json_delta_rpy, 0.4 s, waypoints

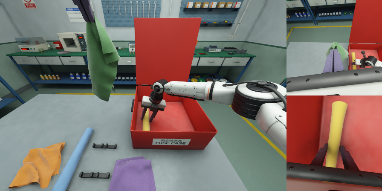R 569 -22 831, 6 24 -97, -1 -97 -24, 48. L 515 159 1342, 67 12 -73, 17 -99 -1, 2. Base. Head 0 36. Camera 158 0 1316, 81 0 -59, 0 -100 0

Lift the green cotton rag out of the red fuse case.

{"right": {"position": {"x": -0.5, "y": -5.5, "z": 28.2}, "rotation": {"roll": 0.1, "pitch": 0.0, "yaw": 0.0}}, "left": {"position": {"x": -0.2, "y": 0.0, "z": 0.3}, "grip": 0.03}, "head": {"pan": 0.0, "tilt": 0.1}}
